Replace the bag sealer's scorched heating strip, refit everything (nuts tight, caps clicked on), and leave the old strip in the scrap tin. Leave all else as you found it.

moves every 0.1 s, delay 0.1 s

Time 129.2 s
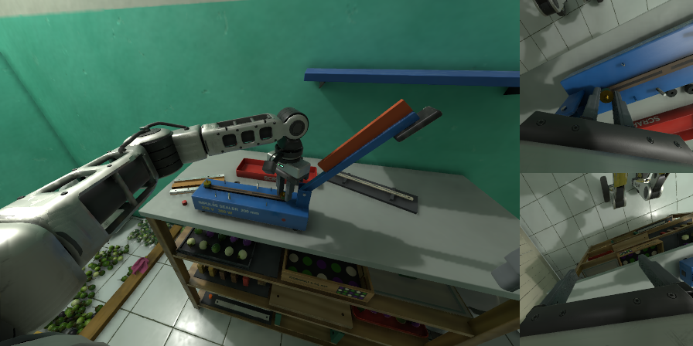C534 R584554268500600500408500538110e624513210 L518586347500600500429500570022e450538326

L500499501500441500500
L500499501500442500500
L500499501500460500500
L499499501500483500500
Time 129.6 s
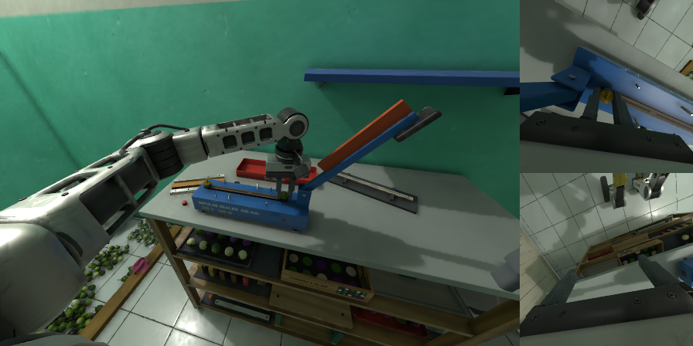C534 R584554269500600500408500538110e624513210 L518586347500600500400500495022e450539326

hold
hold
L500500501500500500512
hold
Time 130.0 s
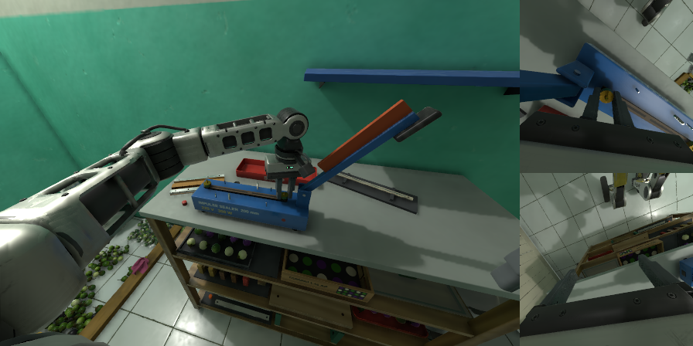C534 R584554268500600500408500538110e624513209 L518586347500600500401500487022e450540326

hold
L500500500500501500500
L500500500500502500500
L500500500500520500500
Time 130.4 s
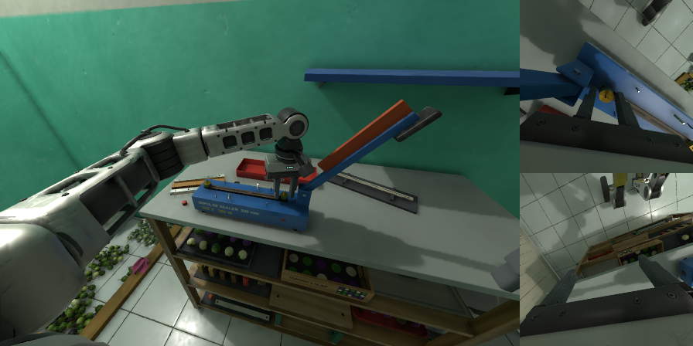C534 R584554268500600500408500538110e624513209 L518586347500600500401500488034e450540326

L500500500500543500500e498496500
L500500500500556500500
L500500500500559500500
L500500499500559500500
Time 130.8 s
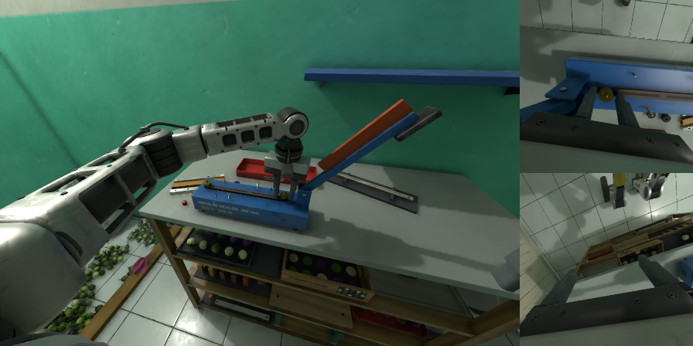C534 R584554268500600500408500538110e624513210 L518585348500600500412500548034e450538326

L500500499500559500500e499497500
L499500500500559500500
L500500501500559500500
L500500500500559500500
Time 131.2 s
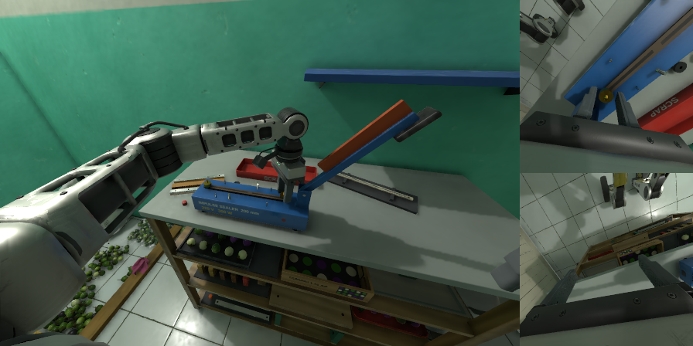C534 R584554269500600500408500538110e624513210 L518586347500600500480500598034e449538326

L500500500500559500500e499497500
L500500500500559500500
L500500500500559500500
L500500500500559500500
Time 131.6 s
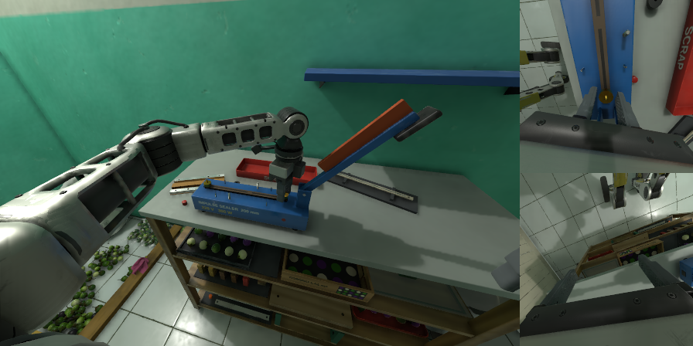C534 R584554268500600500408500538110e624513209 L518585347500600500562500578034e449537326

L500500500501559500500e498495500
L500500500500559500500
L500500500500559500500
L500500500500560500500
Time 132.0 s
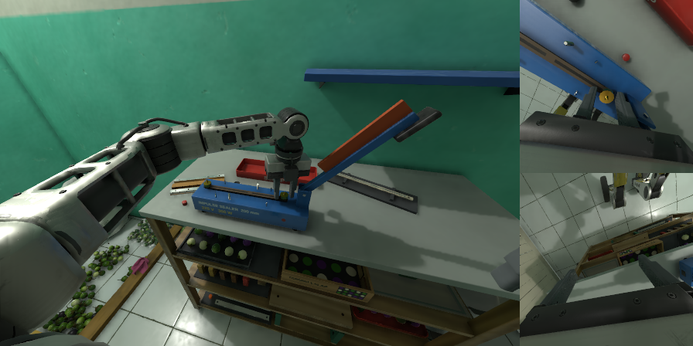C534 R584554269500600500408500538110e624513210 L518586347500600500600500503034e449536326

L500499500500558500500
L500500500500539500500
L500501500500516500466
hold
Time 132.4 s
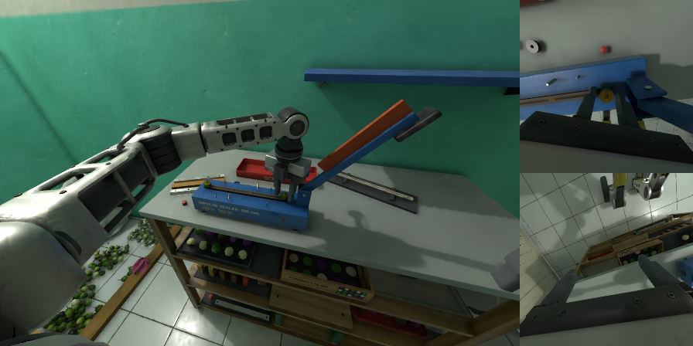C534 R584554268500600500408500538110e624513210 L518586347500600500580500439033e449537326

L499500500500500500500
hold
L499500500500498500500
L499500500500480500500e499498500
L499500500500457500500
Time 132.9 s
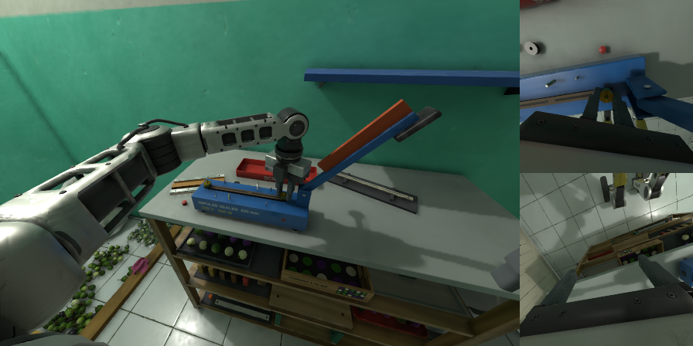C534 R584554268500600500408500538110e624513209 L518586347500600500581500442022e449537326

L499500500500444500500
L499500500500441500500e499500500
L499500500500440500500
L499500500500440500500
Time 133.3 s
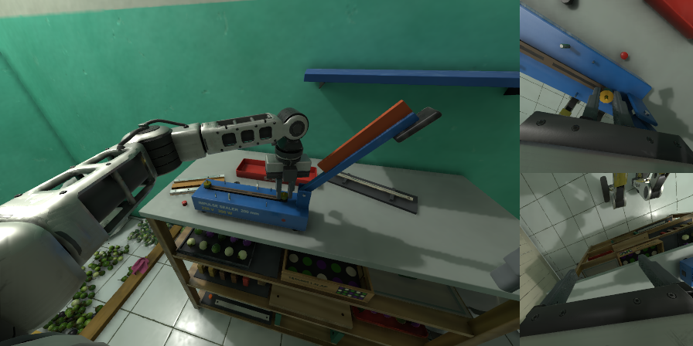C534 R584554268500600500408500538110e624513209 L518586347500600500599500517022e449537326

L499500500500440500500
L500500500500440500500e500499500
L500500500500440500500
L500500500500440500500
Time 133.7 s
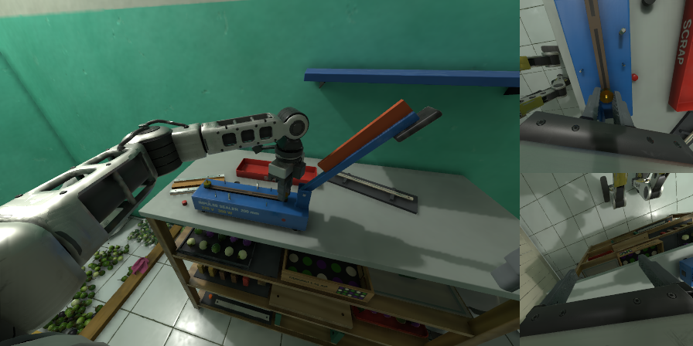C534 R584554268500600500408500538110e624513209 L518585347500600500549500587022e449537326

L499500501500441500500
L500500501500441500500e500499500
L500500501500441500500
L500500501500441500500
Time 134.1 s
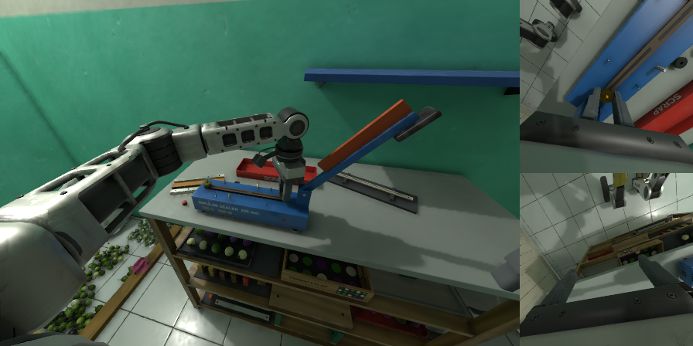C534 R584554269500600500408500538110e624513210 L518585347500600500465500594022e450538326

L500499501500440500500
L500499501500440500500
L500498501500441500500e500500500
L500498500500443500500
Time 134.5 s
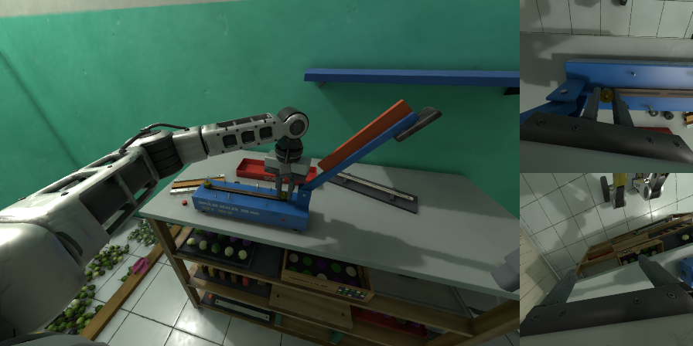C534 R584554268500600500408500538110e624513210 L518585347500600500406500533022e450539326

L500498500500460500500
L500499500500483500500
hold
hold
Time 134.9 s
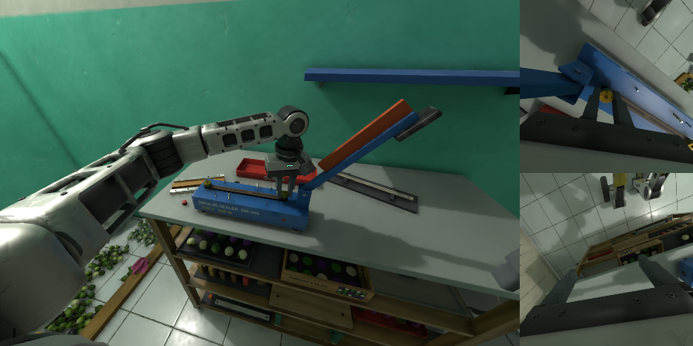C534 R584554268500600500408500538110e624513209 L518584347500600500401500487022e450539326

L500490500500505500500
L499481502500509500500
L497477509500512500500
L494481520501514500500
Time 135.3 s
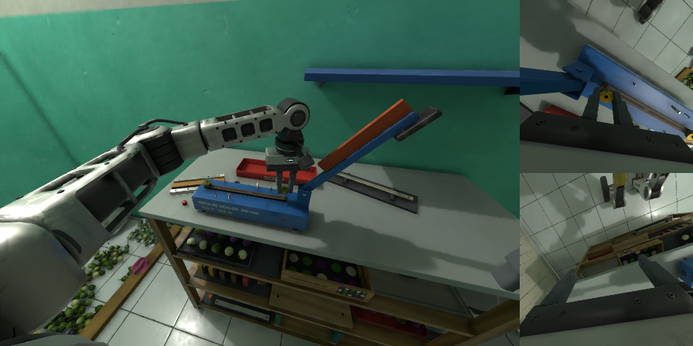C534 R584554269500600500408500538110e624513210 L518579348500600500400500496022e450537326

L491491534500518500500
L489503544500521500500
L489521541500523500500
L491537532501523500500e508510500
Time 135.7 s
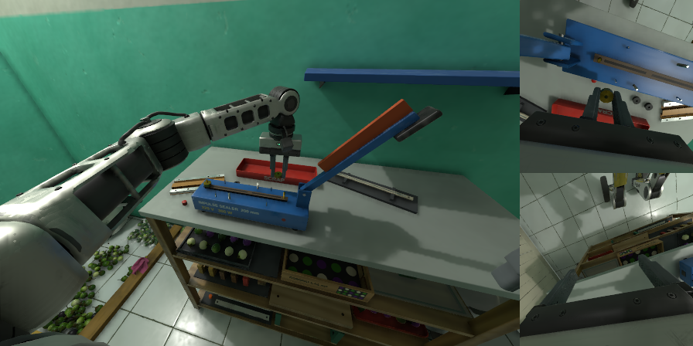C534 R584554268500600500408500538110e624513209 L514577363500600499403500523022e452534326

L495548518501523500500
L498551508501523500500
L500545501501519500500
L500533500500514500500
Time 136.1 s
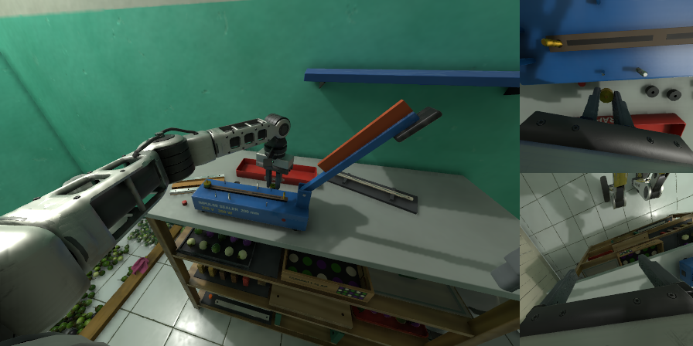C534 R584554268500600500408500538110e624513209 L512597370500600500416500554022e455541326

L501520499500509500500
L500512500500505500500
L500505500
L500502500500501500500
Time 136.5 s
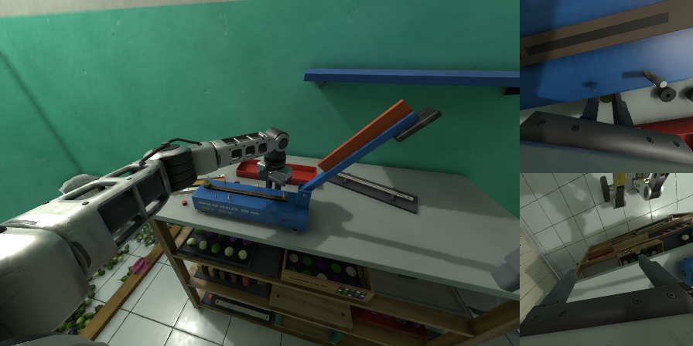C534 R584554268500600500408500538110e624513209 L512605370500600500423500564022e456546325

hold
hold
L500500500500500500511
hold
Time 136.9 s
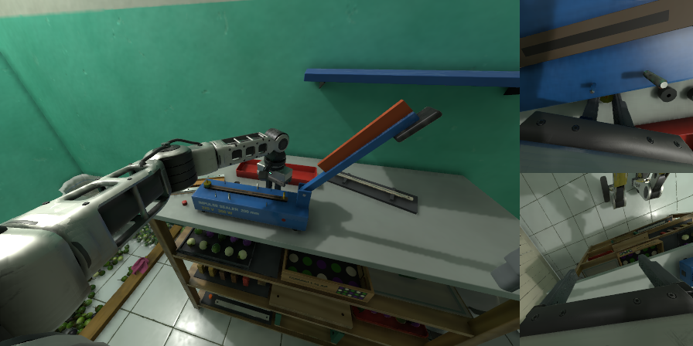C534 R584554268500600500408500538110e624513209 L512605370500600500423500564022e456546325

hold
hold
L500499500
L500491500
L500482500
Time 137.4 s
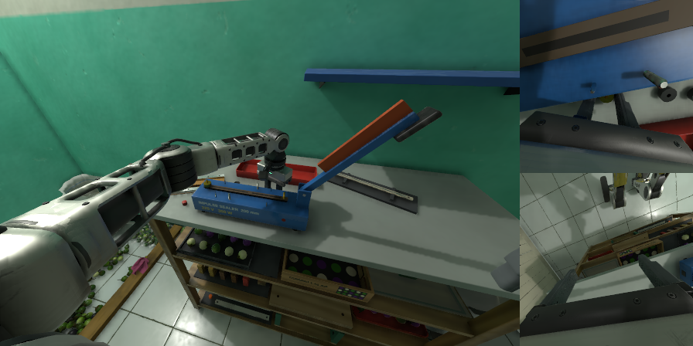C534 R584554268500600500408500538110e624513209 L512605370500600500423500564033e456546325

L500477500
L500475500500500500503
L499473500e498484502
L496471499
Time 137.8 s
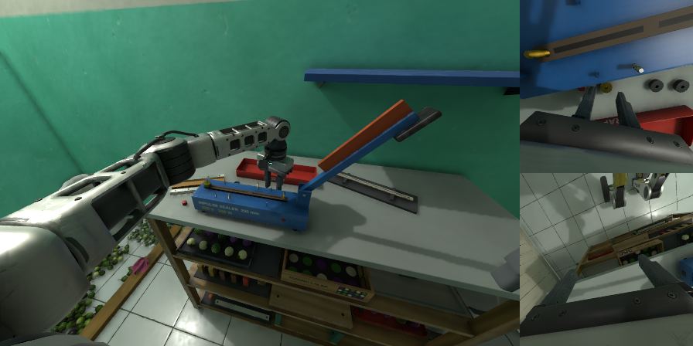C534 R584554268500600500408500538110e624513209 L512595370500600500423500564036e455542326

L486466498
L474464497
L462471495
L454481494500502500500
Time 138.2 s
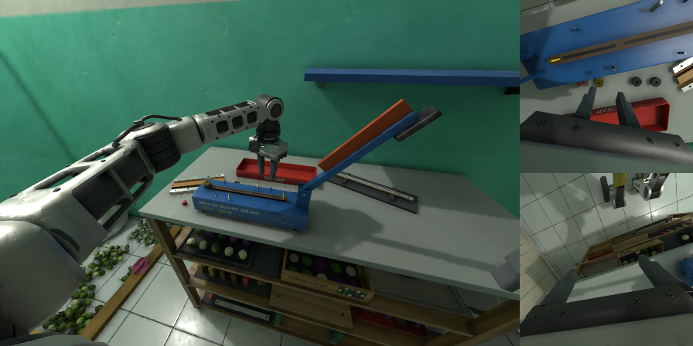C534 R584554268500600500408500538110e624513210 L504581369500600500423500564036e448535326

L451490494499513500500
L452495494499527500500
L454498494500540500500e459498489
L456498494500549500500e462496487
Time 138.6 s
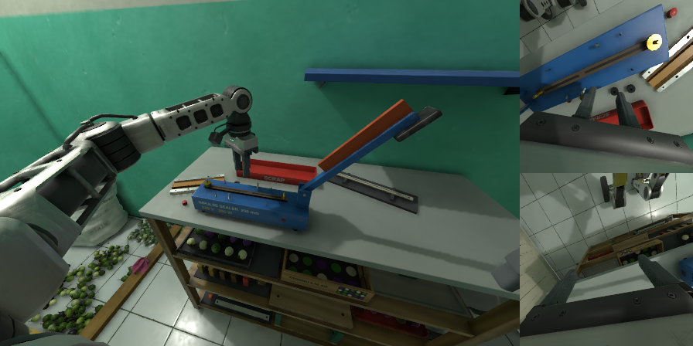C534 R584554268500600500408500538110e624513209 L484576366500600500444500583036e429535324

L457498494500553501500
L457498494500553501500
L460501495499550501500
L466505496499545500500
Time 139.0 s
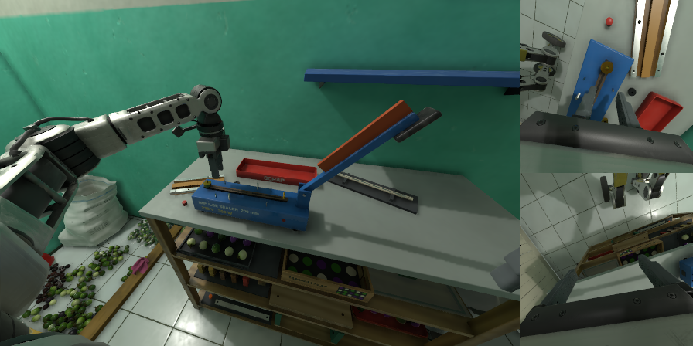C534 R584554269500600500408500538110e624513209 L465576364500600500516500599036e414534317

L479510498500535500500
L491512499500524500500
L498509500500513500500
hold
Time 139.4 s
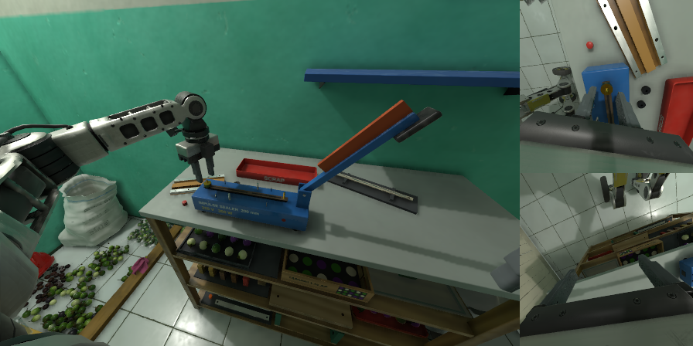C534 R584554268500600500408500538110e624513209 L457580363500600500558500581036e407536313

hold
hold
L501503499500500501500
L502507499
L501512500
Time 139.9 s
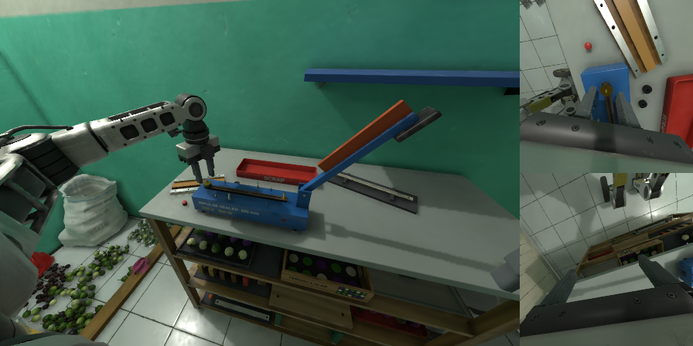C534 R584554268500600500408500538110e624513209 L457581363500600500560500580036e406536313

L500514500
L500511500
L500507500
L500503500
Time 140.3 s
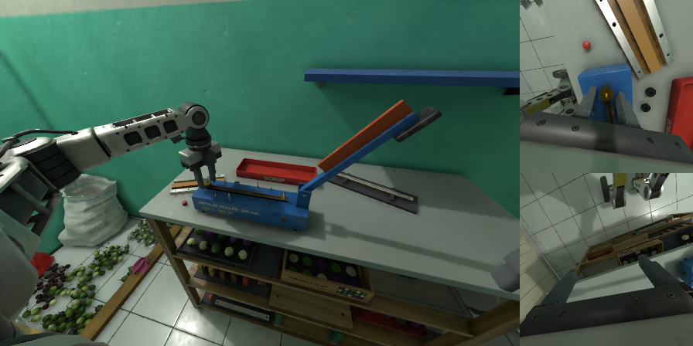C534 R584554268500600500408500538110e624513209 L458586363499600500560500580036e407538313

hold
hold
L500500500500500500464
hold
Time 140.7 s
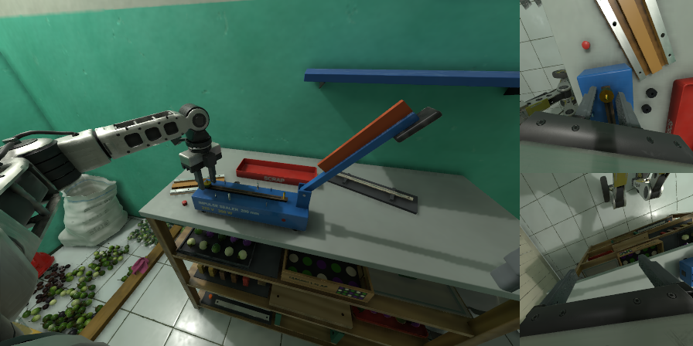C534 R584554268500600500408500538110e624513209 L458586363499600500560500580035e406538313

hold
hold
L500500500500488500500e499495500
L500500500500466500500
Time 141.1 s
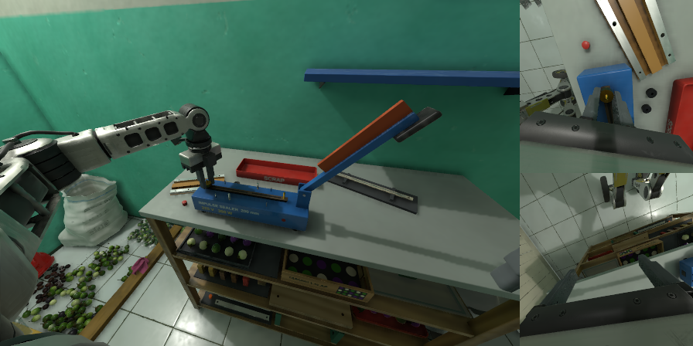C534 R584554268500600500408500538110e624513209 L458586363499600500558500581022e406538313

L500500500500450500500
L500500500500445500500
L500500500500445500500
L500500500500444500500
